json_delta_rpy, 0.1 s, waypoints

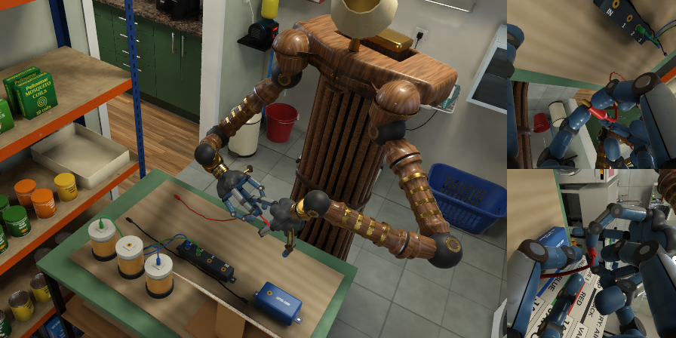R 521 71 282, -8 93 -35, 69 30 65, 41, tips 0 -30 179, 31 0 179, 0 31 179, -29 0 179. L 517 128 250, 3 -56 -83, 100 6 0, 8, tips 0 13 162, 115 0 177, 0 -14 161, -116 0 177. Base. Camera 1339 731 1364, -58 -50 -65, -71 69 11

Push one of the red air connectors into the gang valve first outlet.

{"right": {"position": {"x": -1.9, "y": 27.8, "z": -9.7}, "rotation": {"roll": -1.6, "pitch": -0.8, "yaw": -1.2}, "grip": 0.14, "thumb": {"thumb_x": 0.0, "thumb_y": 6.0, "thumb_z": -3.0}, "index": {"index_x": -9.0, "index_y": 0.0, "index_z": -4.0}, "middle": {"middle_x": 0.0, "middle_y": -9.0, "middle_z": -4.0}, "ring": {"ring_x": 8.0, "ring_y": 0.0, "ring_z": -4.0}}, "left": {"position": {"x": -0.2, "y": -0.6, "z": 0.2}, "grip": 0.00, "thumb": {"thumb_x": 0.0, "thumb_y": -6.2, "thumb_z": -4.5}, "index": {"index_x": -0.1, "index_y": 0.0, "index_z": 0.1}, "middle": {"middle_x": -0.2, "middle_y": 10.5, "middle_z": -7.0}, "ring": {"ring_x": 0.1, "ring_y": 0.0, "ring_z": 0.1}}, "base": {"forward": 0.2, "left": 0.6, "turn_left": 0.0}}
